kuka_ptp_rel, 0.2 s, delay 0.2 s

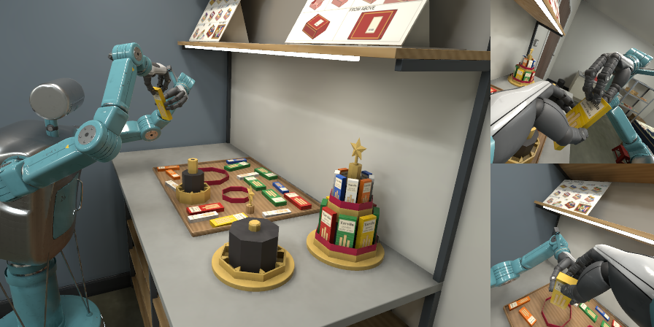R joints 131 11 -46 75 93 -79 36, 503 64 404, -6 53 -84, 68 64 36, 12, tips 15 32 124, 21 58 126, 4 60 125. L joints 108 27 -33 70 124 -88 43, 521 85 351, -66 -66 -35, -71 71 0, 40, tips 16 -18 124, 21 -73 126, 4 -73 125. Torso joints 128. Base. Camera 726 -1229 568, 7 94 -32, 100 -7 3

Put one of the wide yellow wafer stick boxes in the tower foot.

R: PTP_REL {A1 -3.45, A2 -1.68, A3 3.48, A4 -0.09, A5 -3.45, A6 -2.05, A7 -0.90}
R: GRIP(0.0)
L: PTP_REL {A1 -2.10, A2 -2.28, A3 3.50, A4 -1.57, A5 -3.54, A6 -2.37, A7 -0.19}
L: GRIP(25.3)
SET_torso({t1 10.5})
